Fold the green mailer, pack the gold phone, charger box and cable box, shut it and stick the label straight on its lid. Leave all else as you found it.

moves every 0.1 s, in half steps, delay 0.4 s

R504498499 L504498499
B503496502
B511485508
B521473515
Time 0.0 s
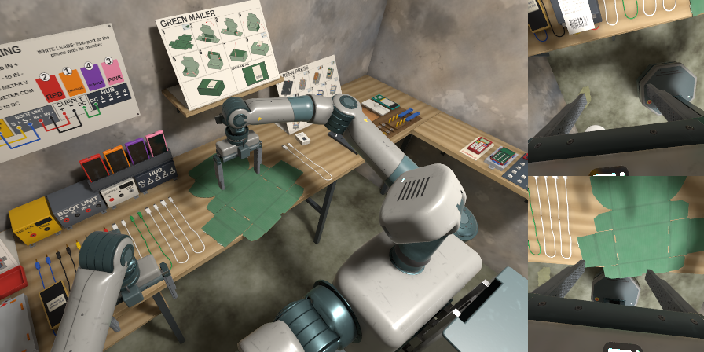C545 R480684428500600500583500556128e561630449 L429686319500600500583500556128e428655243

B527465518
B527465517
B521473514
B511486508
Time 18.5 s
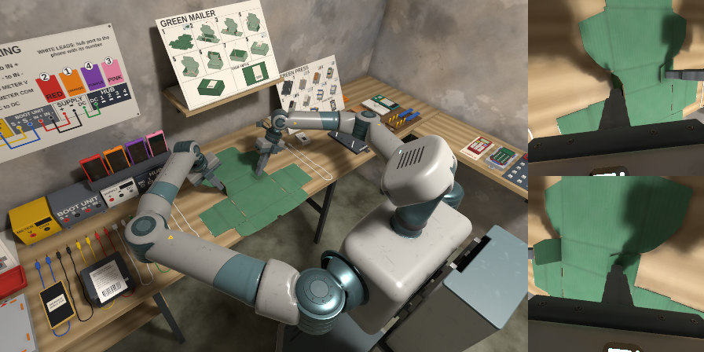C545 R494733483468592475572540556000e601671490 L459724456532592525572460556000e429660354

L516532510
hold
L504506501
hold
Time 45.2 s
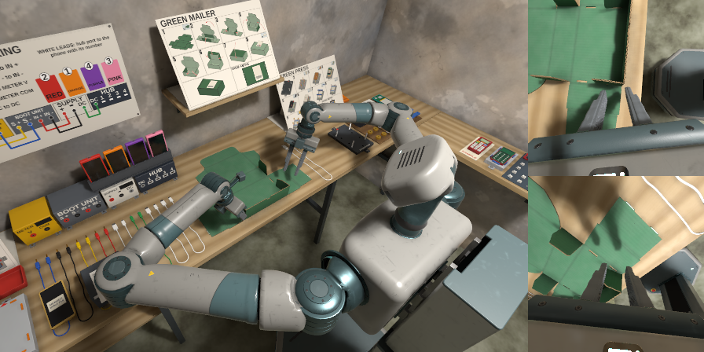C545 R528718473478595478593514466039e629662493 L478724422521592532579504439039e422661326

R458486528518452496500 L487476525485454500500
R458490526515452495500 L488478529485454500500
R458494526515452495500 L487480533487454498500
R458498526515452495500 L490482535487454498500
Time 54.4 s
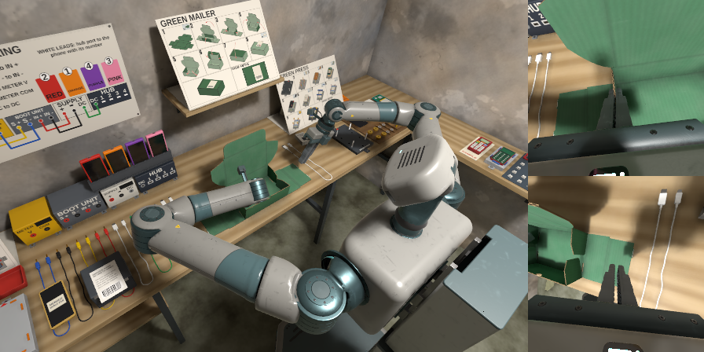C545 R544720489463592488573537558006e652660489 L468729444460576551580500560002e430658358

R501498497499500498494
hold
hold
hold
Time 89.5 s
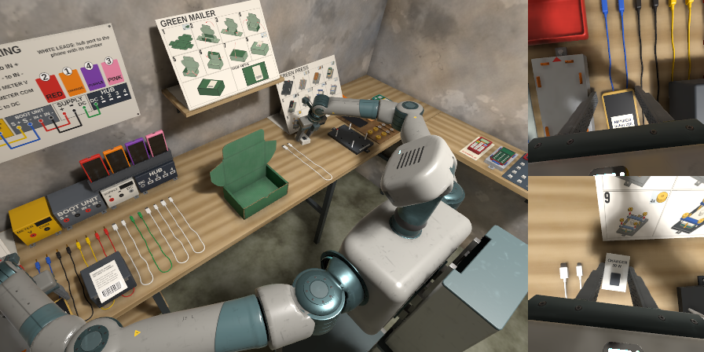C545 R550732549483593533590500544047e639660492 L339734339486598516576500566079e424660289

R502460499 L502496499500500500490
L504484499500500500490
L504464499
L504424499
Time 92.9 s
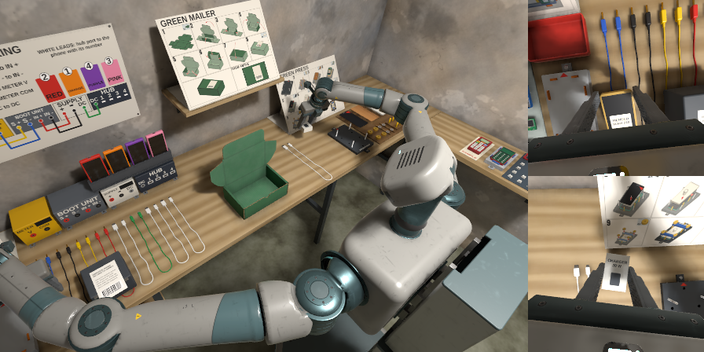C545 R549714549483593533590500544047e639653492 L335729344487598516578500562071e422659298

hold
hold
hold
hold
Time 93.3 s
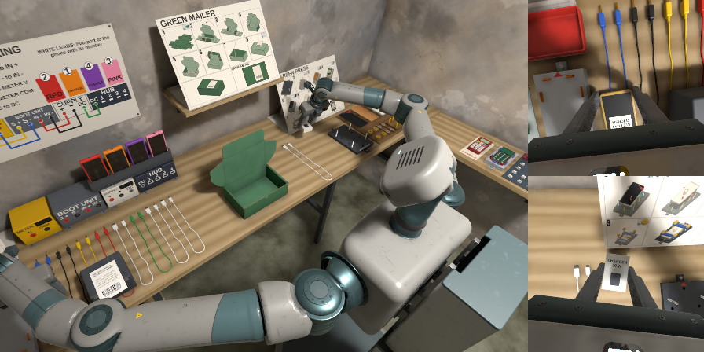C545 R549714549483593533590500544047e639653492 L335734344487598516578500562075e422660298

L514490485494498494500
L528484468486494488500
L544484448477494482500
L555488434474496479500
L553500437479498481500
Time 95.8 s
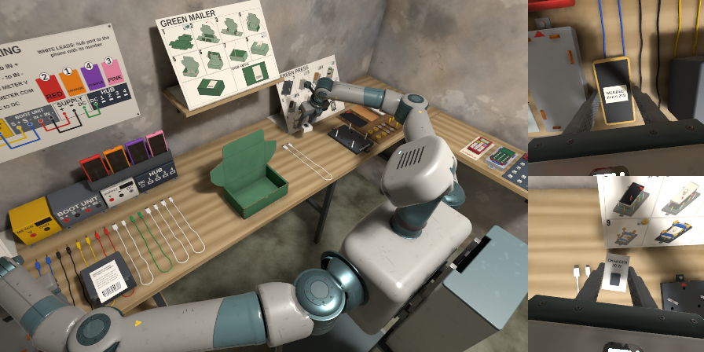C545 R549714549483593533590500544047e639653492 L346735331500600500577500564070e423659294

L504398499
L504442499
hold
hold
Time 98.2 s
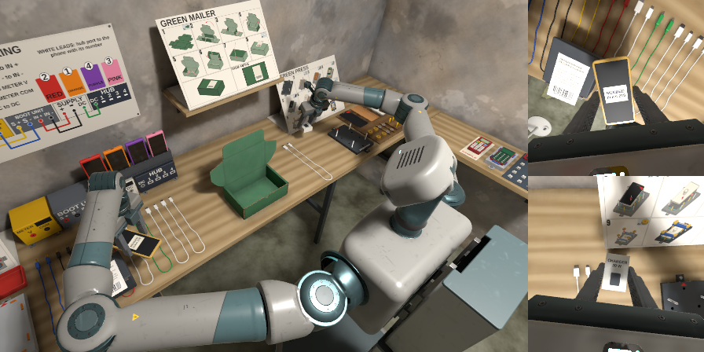C545 R549714549483593533590500544047e639653492 L402706379499600500527500596070e423646295

L623500585499468498500e502482598
L621500585502466499500e505482603
L621500585502466499500e510482606
L621502585502466499500e515486613
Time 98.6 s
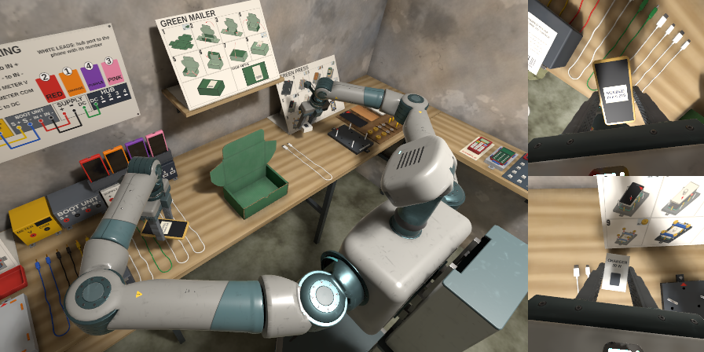C545 R549714549483593533590500544047e639653492 L422707394499600500508500600070e422644306

L621502585502466499500e520488617
L620504588502466499500e526490622
L616508589502466499500e533490624
L613510592501466497500e543490629
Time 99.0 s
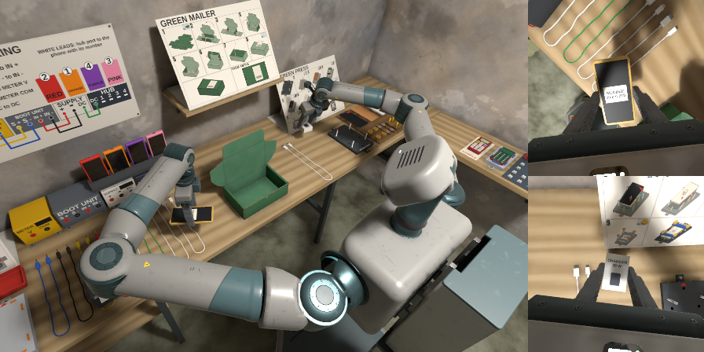C545 R550714549483593533590500544047e639652492 L442707408499600500489500599070e423640323

L612512595501468497500
L610512595500468500500
L610514595502468499500
L610514595502466499500
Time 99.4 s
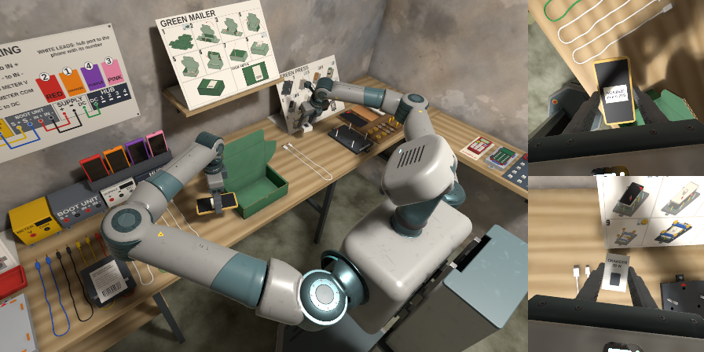C545 R550714549483593533590500544047e639652492 L461708422499600500470500595070e426638342

L610516595502466499500e575502619
L604520591503468501500
L575548564503478501500
L542578533
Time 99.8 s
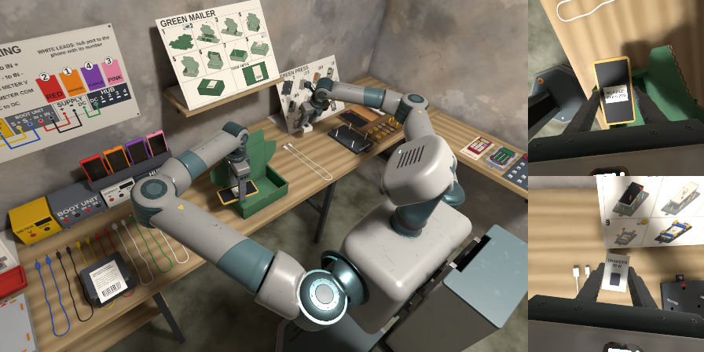C545 R550714549483593533590500544047e639653492 L479711438500600499453501588070e435637363

L511598509502496499500
L500598500
L499578496
L501556497
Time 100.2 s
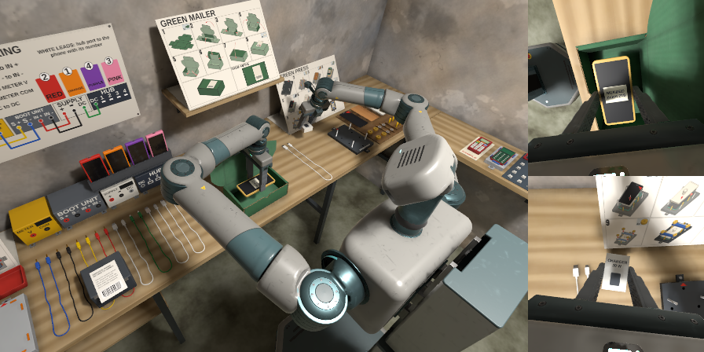C545 R550714549483593533590501544047e639653492 L494716452499600499439500579070e447638381

L501530497
L499514498500500500510
L499504496500500500509
L499500496
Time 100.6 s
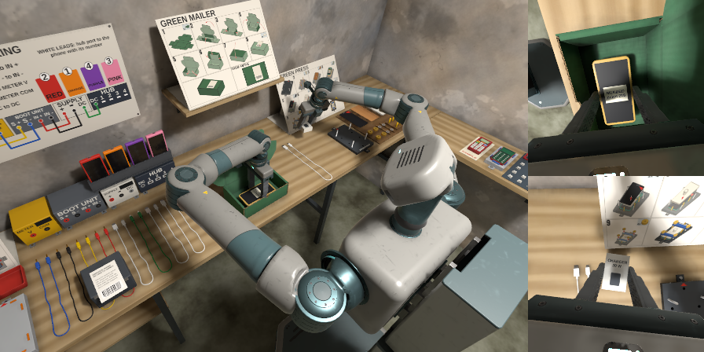C545 R549714549483593533590500544047e639652492 L495732453500600500438500579070e448648384

hold
hold
hold
hold
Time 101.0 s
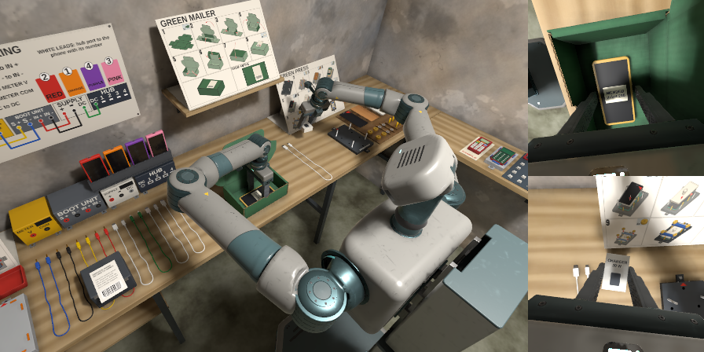C545 R550714549483593533590500544047e640653492 L495734453500600500438500579079e448650384

hold
L496498495
L494498495
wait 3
L501456497e501472497
R499496490 L501416497502502499500e503448495
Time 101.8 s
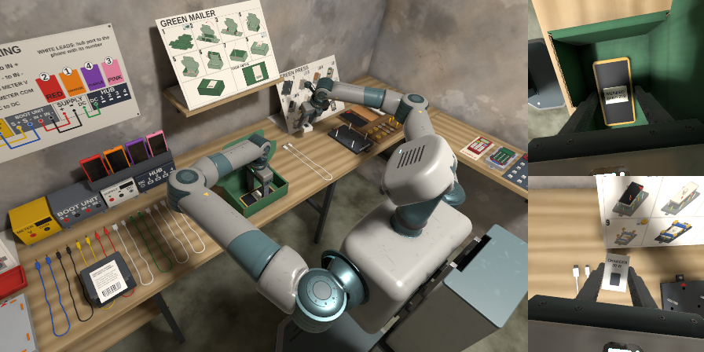C545 R550714549483593533590500544047e639653492 L495735453500600500438500579079e447650384

R491490452502498499500 L501400497505514503500
R482486409502496499500 L501414496508530504500
R473482376502494499500 L501432496509542508500
R469480363500492500500 L499442496511546507500
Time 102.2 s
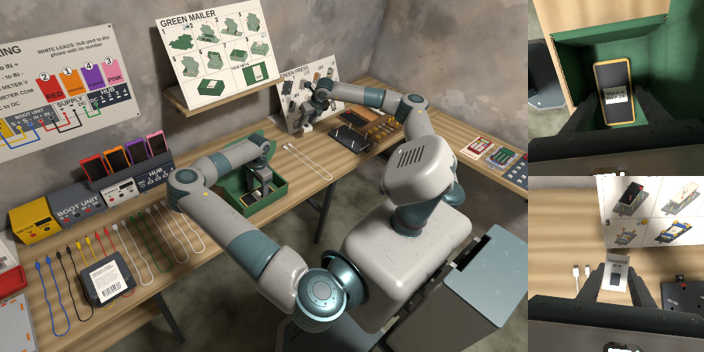C545 R550714549483593533590500544047e639653492 L494732453500600500438500579079e447650383

R470480359498492501500e494482500 L497446497511548509500
R469482357497492499500 L494450494511548509495
R471484356497494499500 L490456488511548509500
R473486355497494499500 L483462485511548507500
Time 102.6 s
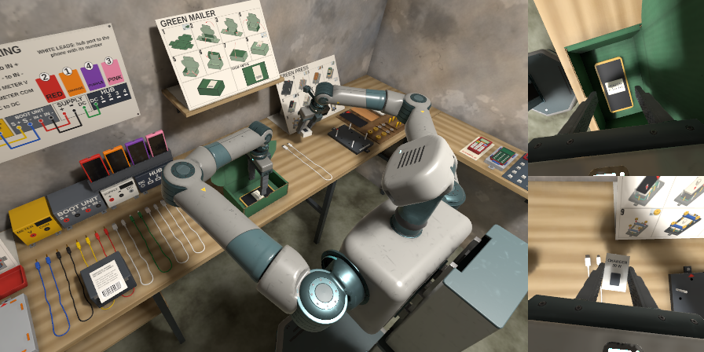C545 R547712535482592534589500546047e641652492 L494718452497600504452495588079e447640381

R475488355498494501500 L474472477511548507500
R476494352498492501500 L468480470511548507496
R469496357497492499500 L463488468511548509500
R458498360497492499500 L459490465511548509500
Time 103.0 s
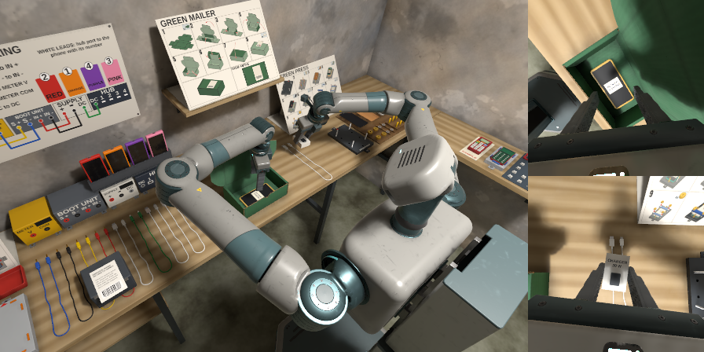C545 R542710513481592534587500550047e640649492 L493710452495599512478487597074e445636378

R434500376499492498500e389486502 L459492465511548507500e460506433
R411502390 L459492463511548507496
R394502404500494500500 L457492463511548507500
R386500410498492501500 L457492463511548509500
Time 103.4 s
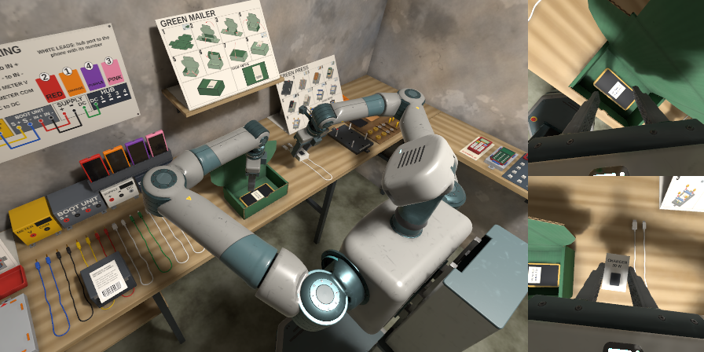C545 R537709490479592533585500553047e634648492 L488707448495598520505481598070e439635369

R382500414498492501500 L457492463511548509500
R383500415500492500500 L459492465511548509496
R383500415501494502500 L459492465511548507500
R383500415501492502500 L459492465511548507500
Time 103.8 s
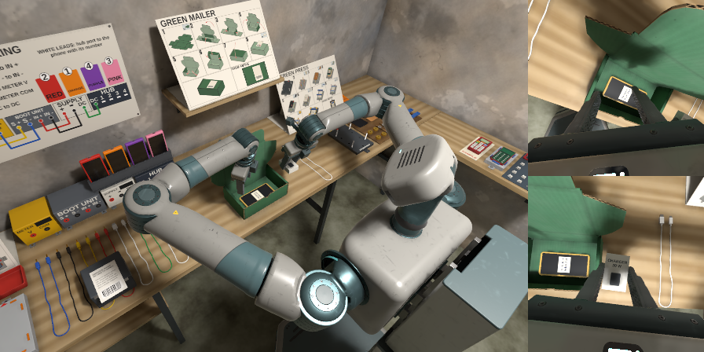C545 R523709473479593532583500556047e614645492 L481706442497596527532475591066e433636358

R382500418501492502500 L461492464511548507500
R389506422 L461490464511548509496e479518421
R421538443501496502500 L459490465511548509500e484512423
R458574467 L460490467511548509500e487514426
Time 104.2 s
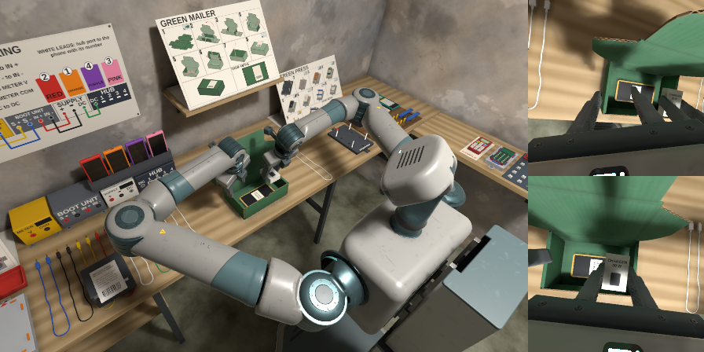C545 R504710459478593530581499559047e591645488 L474705437501594534557472577062e427639345

R486596490e484560497 L462492466511548509500
R500600500e494560500 L463490468511548509496
R503578501 L462490466511548507500
R504558499 L460492467511548507500
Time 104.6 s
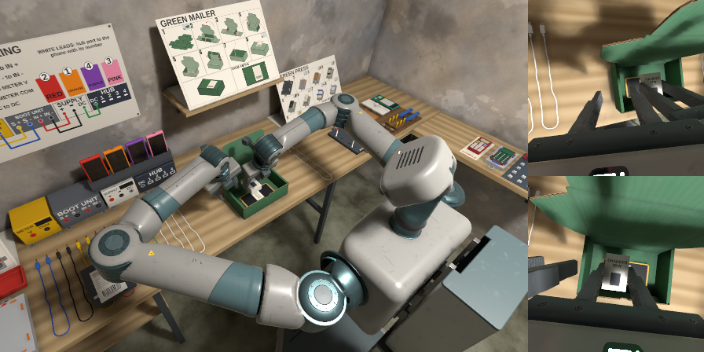C545 R488712448478593530579499561047e571646479 L468704431506592538575471560058e424642332

R503530497 L461488470511548507500
R504514499500498500510 L464486478511548509497
R504504499500500500509 L470478491511548509500
L473474502511548509500
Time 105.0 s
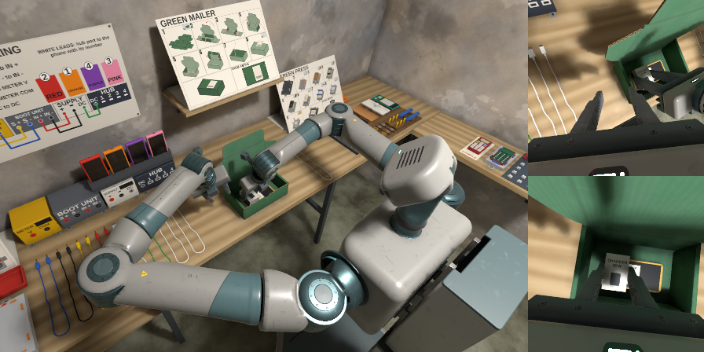C545 R486728447477593530579500562047e568655478 L461703425513590542590472532054e422644319

R503498501 L477468514511548509500
L479462521511548509496
L481458527511548509500
L482458529511548509500
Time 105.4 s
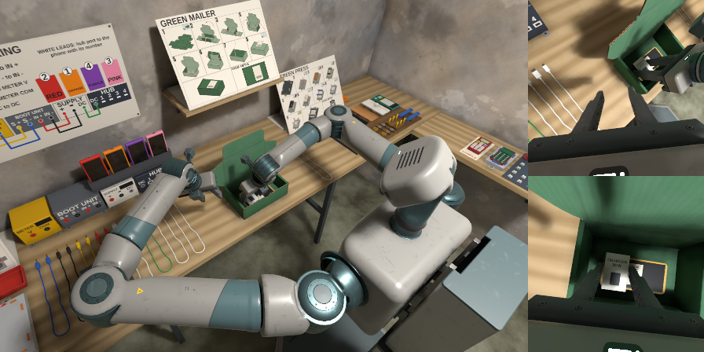C545 R486731447477593530578500562056e568658478 L454701422521588543597475505051e421648311

R502498499 L481458531511548509500
L482458531511548509496e503492549
L482458531511548509500e504488553
L482458531511548509500
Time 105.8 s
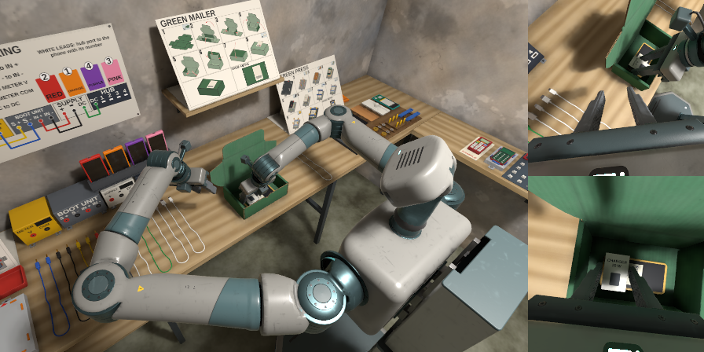C545 R486731447477593530579500562056e568658478 L450695426528587541595480477047e421648313

L482458531511548509500
L482458531513548508496
L482458531513548508500
L481462527511544507500
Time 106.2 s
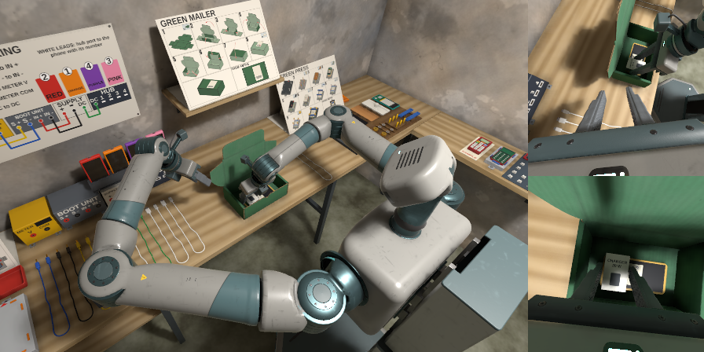C545 R486731447477593530579500562056e568658478 L447688431535586538586486451043e422647320

L490472520508532506500
L495484510
hold
hold
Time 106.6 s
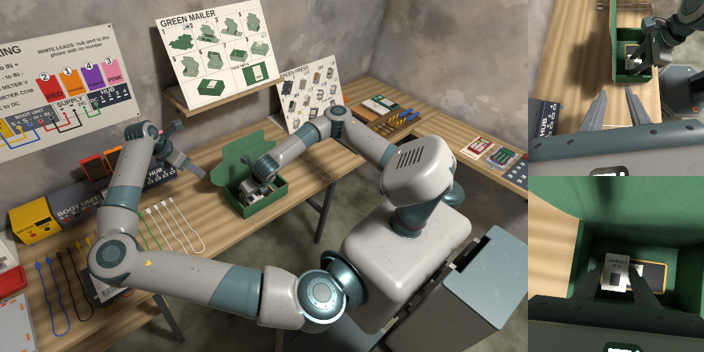C545 R486731447477593530579500562056e568658478 L443682436541585533570494429039e423646330

hold
hold
hold
L504496501
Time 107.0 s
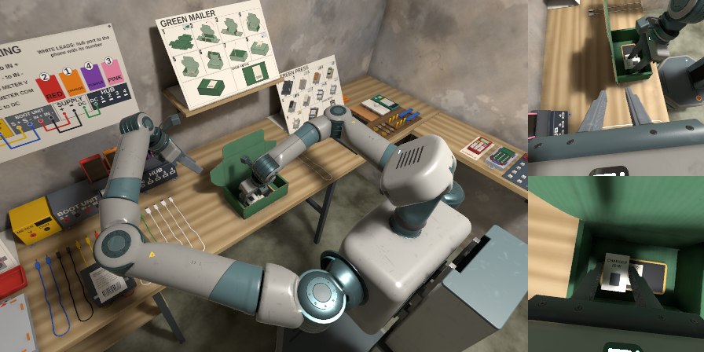C545 R486731447477593530579500562056e568658478 L442680438543585531562497421039e424645335

R503498501 L507496502
hold
hold
L504498501
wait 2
R504454499 L514504491496484501500
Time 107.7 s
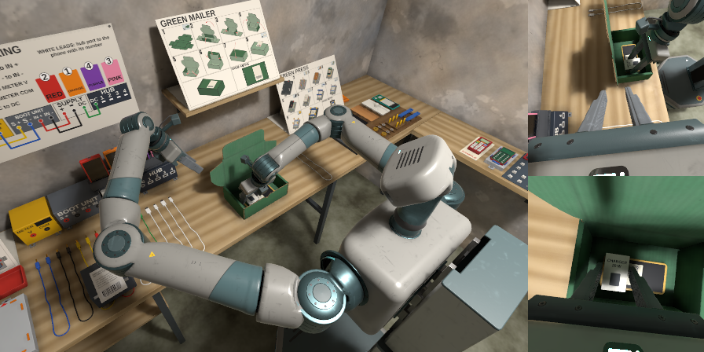C545 R486731447477593530579500562056e568658478 L442679438543585531562497421039e424645335

R504410501 L524512484492470502500
R509374503503502503500 L533516477490456503500e493488452
R519372509506504505500 L536516474490452503500
R549398529508508506500 L536518474490450503500
R577432551511508507500 L536520474490452501504
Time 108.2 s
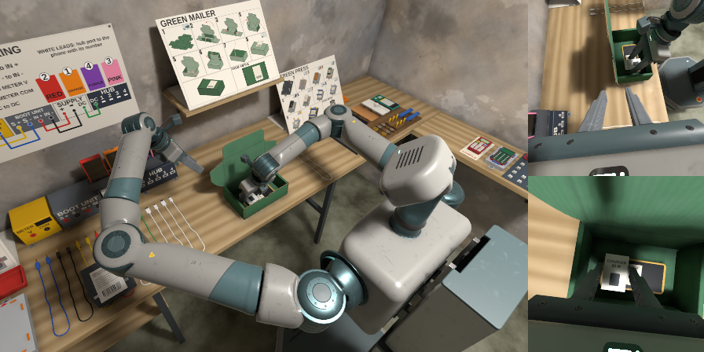C545 R486728447477593530579500562056e568657478 L443680438542585532565497424039e424645335

R600460569511510507500 L536518476490452501500
R610474576510508505500 L536518476490452501500
R615478577510508505500 L536518476490450501500
R615480577510508505504 L536518474490450501504
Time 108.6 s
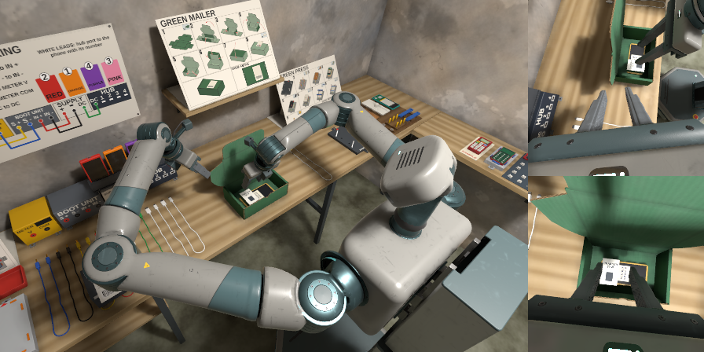C545 R490709450475591533580500560056e572645479 L448683433531588537583494444039e423643327

R615482577508510506500 L536518474490450501500
R615482579508510506500 L536518474490450501500
R615482579508510506500 L536518476490452503500e506474513
R617482576510508505500 L536518476490452503504
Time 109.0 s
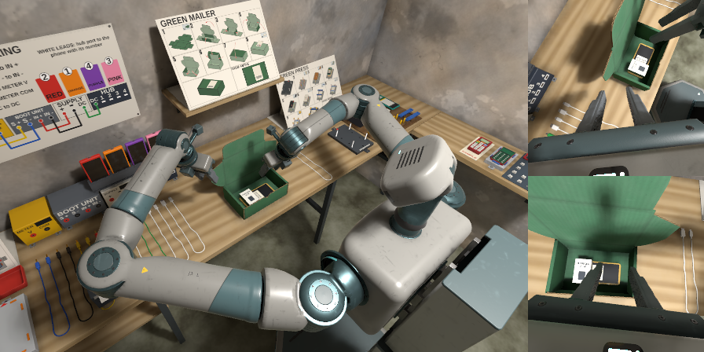C545 R507705462473588540583500556058e589641486 L454687430519590539595493470047e422641322

R615482577510508505500 L534520475489452504500
R617482576510510505503 L534520475488450502500
R615482577510510505500e648508489 L534520475488450502500
R609482572510510505500 L534518475490450501504
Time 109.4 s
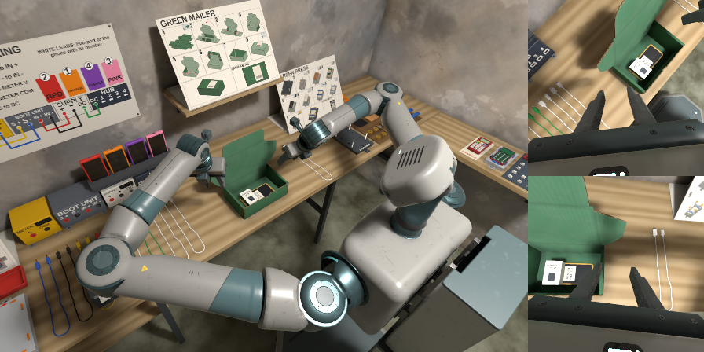C545 R525702475472585545585500552060e612642491 L459690426507592538600493498051e423638321

R579486551 L535518472490450503500
R544492526 L533518473490450503500
L533520473490450501500
L529520474490454501504e516480551
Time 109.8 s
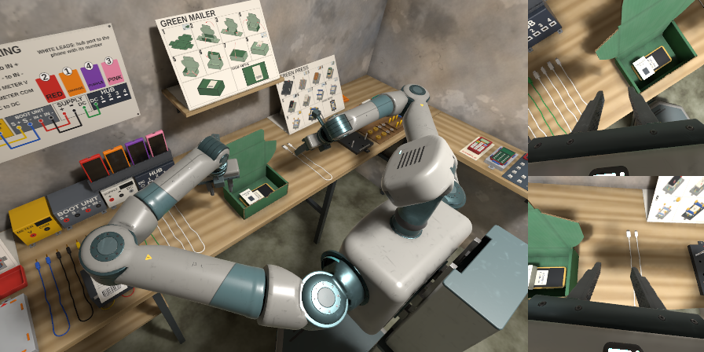C545 R544700488472581551588500548063e636643492 L464693422496595532597495526055e424634326

L521514481492466501500e515482539
L515506489
hold
hold
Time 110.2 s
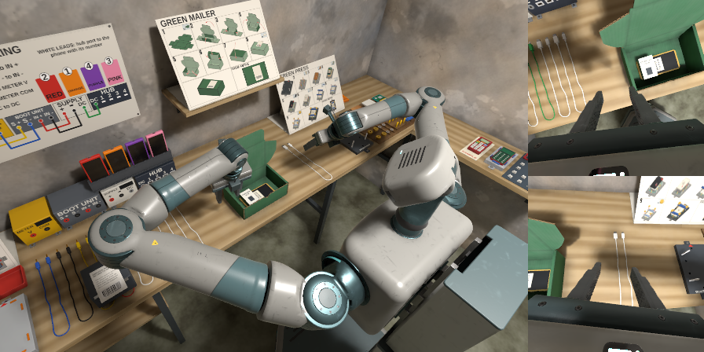C545 R552698493472580553589501546063e649644489 L470697418487596525586498552059e426631333

hold
hold
hold
hold
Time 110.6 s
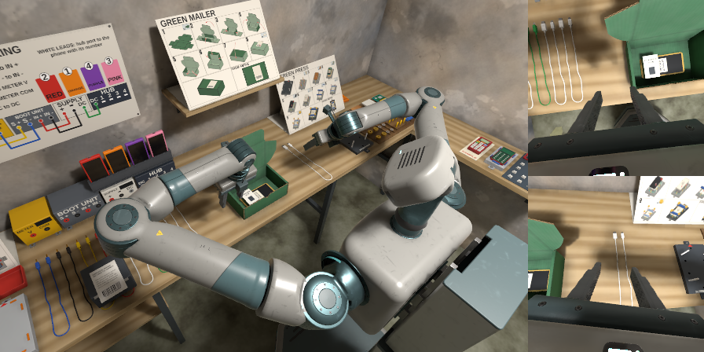C545 R552698493472580554589500546063e649644489 L472698416484597520579500561059e428628338

L499498498
R499498496 L499498496
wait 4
B500498500
B501490500
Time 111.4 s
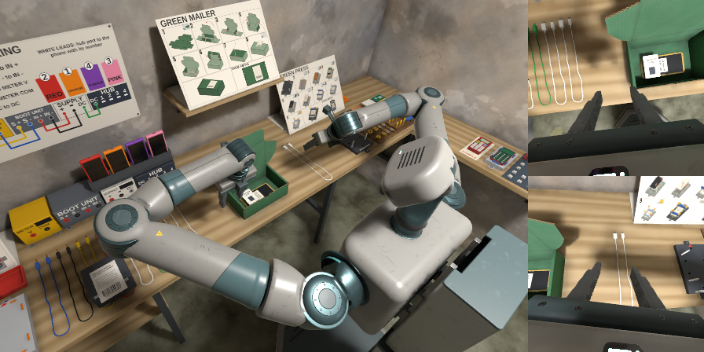C545 R551698493472580554589500546063e648644489 L472698416484597520579500561059e428628337

B502479500
L505498503 B503468500
B504459500
B506450500
B506443501
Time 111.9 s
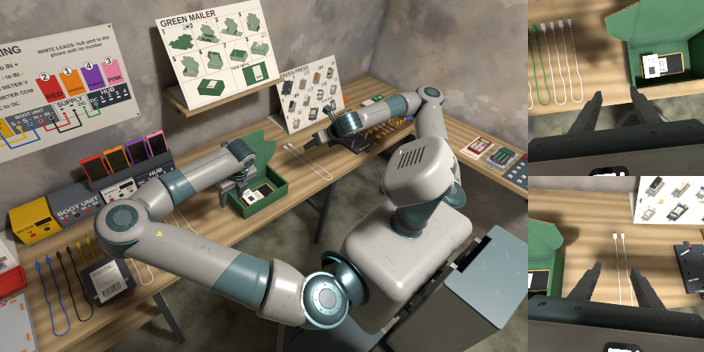C545 R552698493472580554589500546063e649644490 L472698416484597521579500561059e429628338

B507438501
B507434500
B507432500
B507432501
